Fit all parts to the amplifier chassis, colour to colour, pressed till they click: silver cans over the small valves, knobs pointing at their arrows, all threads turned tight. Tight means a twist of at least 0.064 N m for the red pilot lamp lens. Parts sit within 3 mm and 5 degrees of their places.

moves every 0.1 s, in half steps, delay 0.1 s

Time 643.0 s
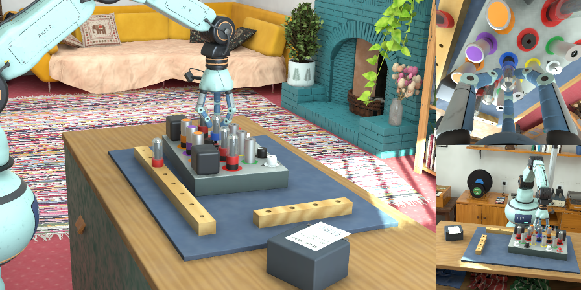C518 R500630687500600500589500545023t500480646i516510646m483510646e433532643

R503506500497502502500
R502508499
R500510500
R500510500
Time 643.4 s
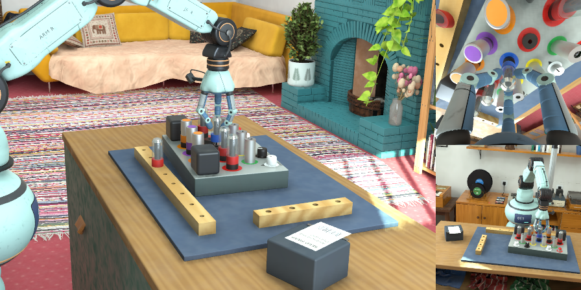C518 R500631687499600498589502545023t500480646i516510646m483510646e434534644

R500510500
R500510500t499523488m527481481
R500510500
R500510500
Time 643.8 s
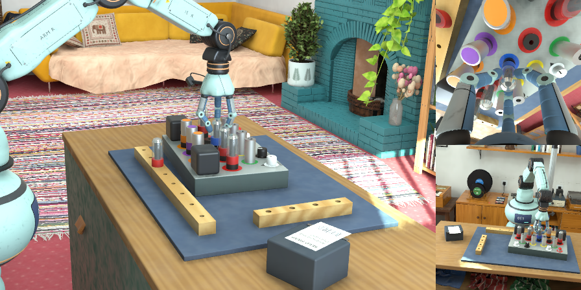C518 R500634687499600498589502545023t500480646i516510646m483510646e434535644

R500510500
R500510500
R500512500t499525486i475483482m528480479
R500516500t499528484i472481479m532479476
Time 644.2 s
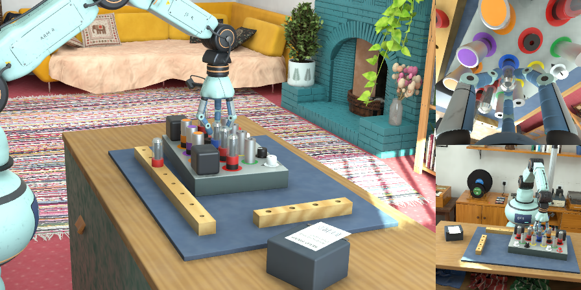C518 R500635687499600498589502545023t500480646i516510646m483510646e435536645

R500520500t499530482i469480475m534477472
R500524500t499531480i468479473m536477470
R500528500t500531481i466480473m537479471
R501500502
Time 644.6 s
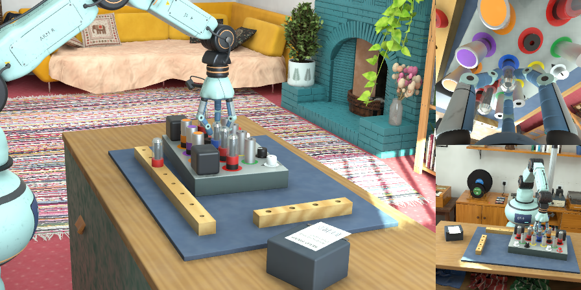C518 R500636687499600498589501545022t500481646i516510645m483510646e435536645

hold
hold
hold
hold
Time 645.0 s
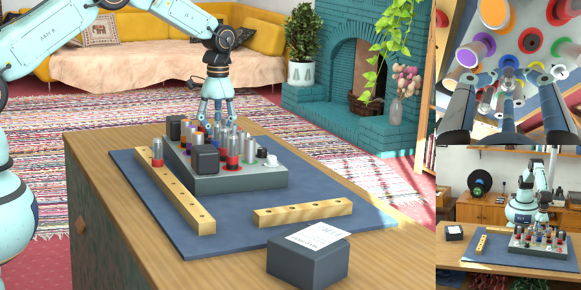C518 R500635687499600498589502545023t500481646i516510645m483510646e435536645

hold
R500498500
R500494500
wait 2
R500500500
hold
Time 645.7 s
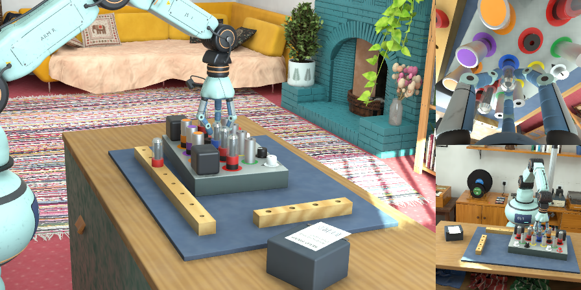C518 R500635687499600498589502545023t500481646i516510646m483510646e434536645

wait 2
R500498500t500520490i477487486m524486485
R500496500t500503498i496497498m505497498
R500494500t500498500i501501500m499501500
Rt500497500i503502500m497502500
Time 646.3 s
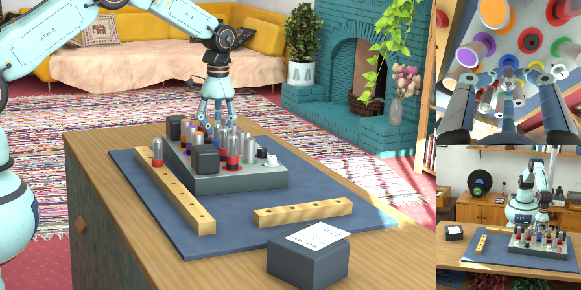C518 R501635687499600498589502545025t500479646i517510646m482511647e434536645

Rt500493500i506504500m494504500
Rt500489500i510505500m491505500
Rt500492500i508504500m493503500
Rt500497500i504502500
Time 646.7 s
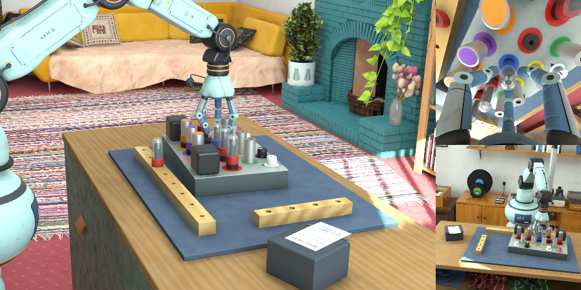C518 R501634687499600498589502545043t500470647i525515646m475515647e434536644

Rm499500500
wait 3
R500492500
R500472500
R493456498
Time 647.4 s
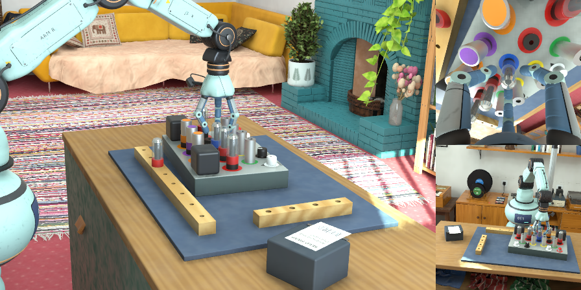C518 R500633687498600498589502545047t500469647i527516646m473516647e434535644

R478456491
R456468481
R430480470500498500500
R411488461502498499500
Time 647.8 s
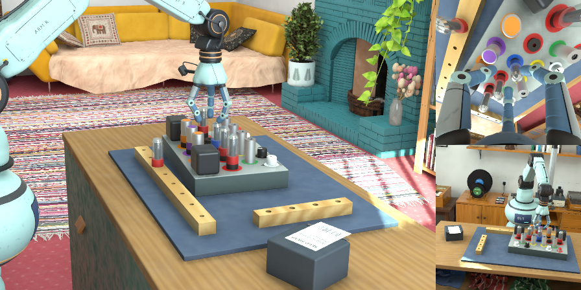C518 R494625684499600498589502545047t500469647i527516646m473516647e429527641

R400494457502500499500
R400500457
R404506459500500500500
R415514463
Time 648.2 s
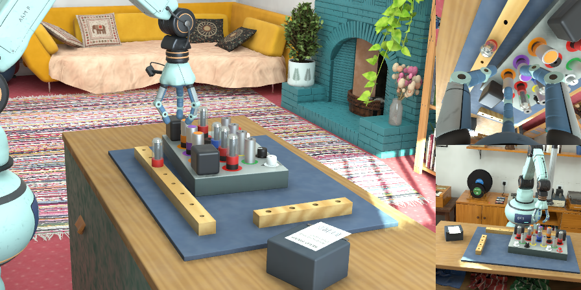C518 R472624675501600499589500545047t500469647i527516646m473516647e415512634

R441522474501500502500
R468524487
R488520494
R497514500
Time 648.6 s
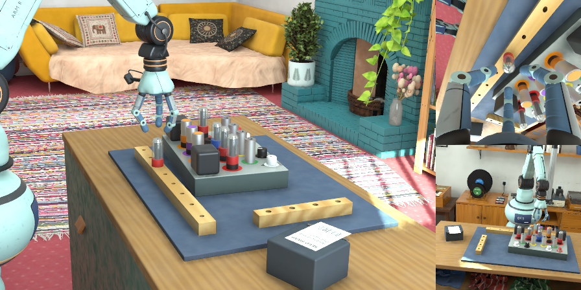C518 R461628670501600500589499545047t500469647i527516646m473516647e408507630

hold
hold
hold
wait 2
R501508502
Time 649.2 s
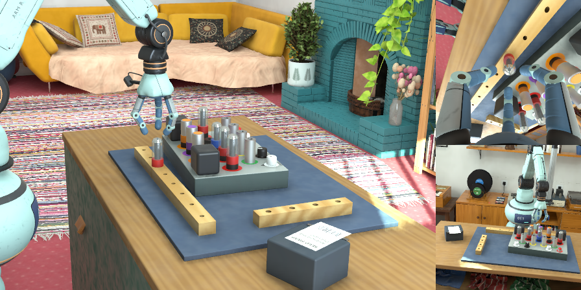C518 R461629670500600500589500545047t500469647i527516646m473516647e409508630

R502516503500502500500
R501530502
R500540500
R500540500
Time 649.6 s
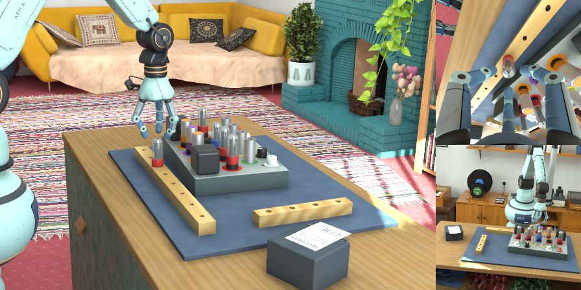C518 R461633670500600500590500544047t500469647i527516646m473516647e411509632

R501534502
R500526500
R500516500
hold
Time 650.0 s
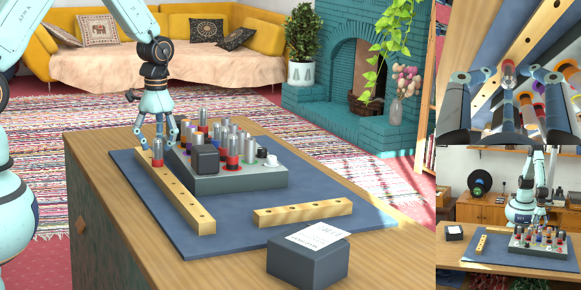C518 R461641670500600500590500544047t500469647i527516646m473516647e414512635

hold
hold
Rt500505500i497498500m504498500
hold
Rt500505500i497498500m504497500
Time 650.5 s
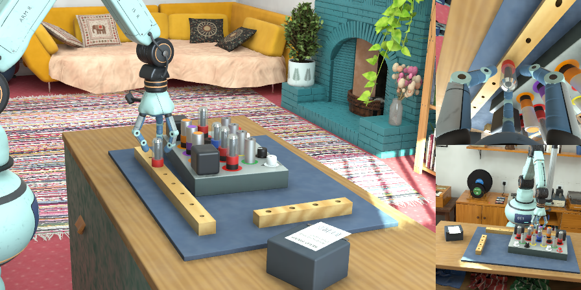C518 R461641670500600500590500544045t500470647i526516646m473515647e415513635

Rt500505500i497498500m504497500
Rt500505500i497498500m504497500
Rt500505500i497498500m505498500
Rt500505500i497498500m505498500
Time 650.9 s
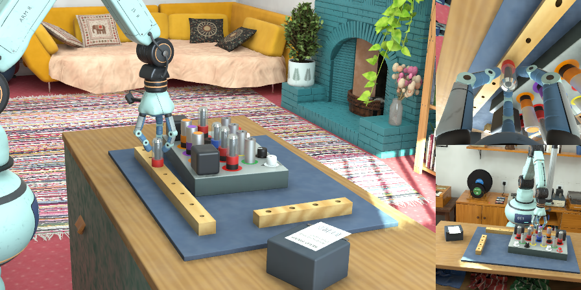C518 R461641670500600500590500544033t500477647i522513646m478512647e415513635

Rt500505500i497498500m505498500
Rt500499500i497498501m500500499
R500502500t500502499i499500500m502498499
Rt500513494i486492493m516490491
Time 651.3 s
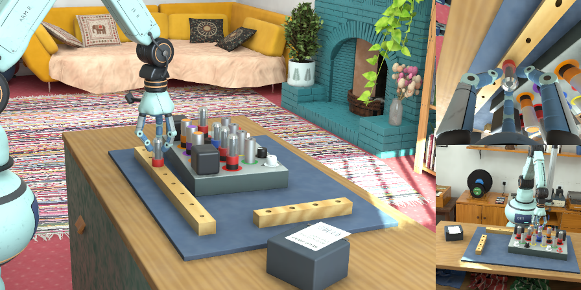C518 R461641670500600500590500544028t500480647i520512647m481512647e415513635

Rt500524487i474485482m529483481
Ri474485483
hold
R500488500t500521489
